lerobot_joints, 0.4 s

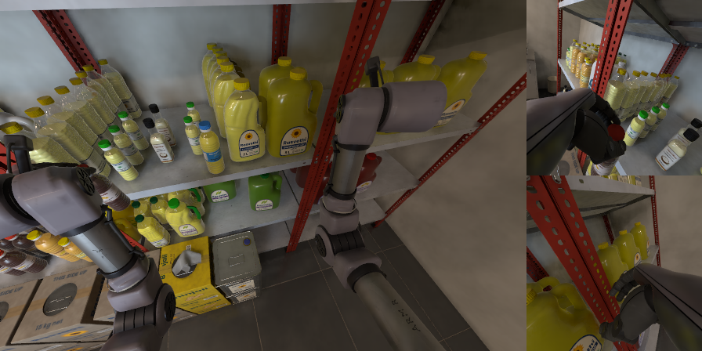R joints 61 3 105 -22 -107 72, 617 -349 1394, 76 22 -61, 28 -96 0, 46, tips 15 16 124, 23 77 126, 5 77 126, -11 40 66, -27 38 60. L joints 52 -2 112 -24 -105 71, 607 318 1342, 75 -26 -61, -33 -94 0, 26, tips 15 -26 124, 22 -66 125, 5 -68 125, -12 -43 56, -28 -40 50. Torso joints 520. Base. Camera 236 -19 1632, 65 -16 -74, -24 -97 0
{"right_j1.pos": 60.9, "right_j2.pos": 2.8, "right_j3.pos": 105.5, "right_j4.pos": -22.1, "right_j5.pos": -107.3, "right_j6.pos": 72.3, "right_grip.pos": 48, "right_thumb_x.pos": 15.1, "right_thumb_y.pos": 16.3, "right_thumb_z.pos": 124.4, "right_index_x.pos": 23.2, "right_index_y.pos": 77.4, "right_index_z.pos": 125.6, "right_middle_x.pos": 5.0, "right_middle_y.pos": 77.0, "right_middle_z.pos": 125.6, "right_ring_x.pos": -11.3, "right_ring_y.pos": 40.3, "right_ring_z.pos": 65.9, "right_little_x.pos": -27.1, "right_little_y.pos": 37.8, "right_little_z.pos": 59.7, "left_j1.pos": 52.2, "left_j2.pos": -1.6, "left_j3.pos": 112.3, "left_j4.pos": -23.5, "left_j5.pos": -104.8, "left_j6.pos": 70.8, "left_grip.pos": 27, "left_thumb_x.pos": 14.9, "left_thumb_y.pos": -26.1, "left_thumb_z.pos": 124.2, "left_index_x.pos": 22.1, "left_index_y.pos": -65.9, "left_index_z.pos": 125.5, "left_middle_x.pos": 5.0, "left_middle_y.pos": -67.6, "left_middle_z.pos": 125.0, "left_ring_x.pos": -11.8, "left_ring_y.pos": -43.2, "left_ring_z.pos": 55.6, "left_little_x.pos": -27.8, "left_little_y.pos": -40.1, "left_little_z.pos": 50.4, "t1.pos": 520.1, "forward.pos": 0.0, "left.pos": 0.0, "turn_left.pos": 0.0}

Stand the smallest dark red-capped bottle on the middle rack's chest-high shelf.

{"right_j1.pos": 60.9, "right_j2.pos": 2.8, "right_j3.pos": 105.5, "right_j4.pos": -22.1, "right_j5.pos": -107.3, "right_j6.pos": 72.3, "right_grip.pos": 48, "right_thumb_x.pos": 15.0, "right_thumb_y.pos": 15.8, "right_thumb_z.pos": 124.4, "right_index_x.pos": 23.5, "right_index_y.pos": 77.4, "right_index_z.pos": 125.6, "right_middle_x.pos": 5.0, "right_middle_y.pos": 77.0, "right_middle_z.pos": 125.7, "right_ring_x.pos": -11.5, "right_ring_y.pos": 40.2, "right_ring_z.pos": 65.1, "right_little_x.pos": -27.1, "right_little_y.pos": 37.7, "right_little_z.pos": 59.8, "left_j1.pos": 52.2, "left_j2.pos": -1.6, "left_j3.pos": 112.3, "left_j4.pos": -23.5, "left_j5.pos": -104.8, "left_j6.pos": 70.8, "left_grip.pos": 11, "left_thumb_x.pos": 16.2, "left_thumb_y.pos": -37.1, "left_thumb_z.pos": 121.5, "left_index_x.pos": 22.1, "left_index_y.pos": -60.4, "left_index_z.pos": 123.9, "left_middle_x.pos": 5.0, "left_middle_y.pos": -62.1, "left_middle_z.pos": 123.2, "left_ring_x.pos": -11.7, "left_ring_y.pos": -43.3, "left_ring_z.pos": 55.5, "left_little_x.pos": -27.5, "left_little_y.pos": -40.2, "left_little_z.pos": 50.3, "t1.pos": 520.2, "forward.pos": -0.1, "left.pos": -17.4, "turn_left.pos": 0.0}
